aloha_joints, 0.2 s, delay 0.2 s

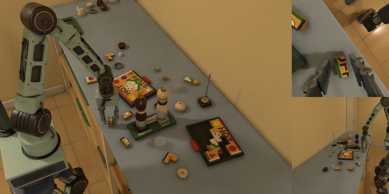R joints -47 23 -34 136 30 27 100, 344 91 44, 0 1 -100, -93 37 1, 42. Torso joints 387. Base. Camera 97 -806 1135, 30 63 -72, 90 -43 0
[-0.812, 0.405, -0.590, 2.379, 0.517, 0.477, 1.743, 0.30, 0.387, 0.000, 0.000, 0.000]

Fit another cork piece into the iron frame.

[-0.767, 0.440, -0.543, 2.382, 0.568, 0.437, 1.695, 0.30, 0.387, 0.000, 0.000, 0.000]
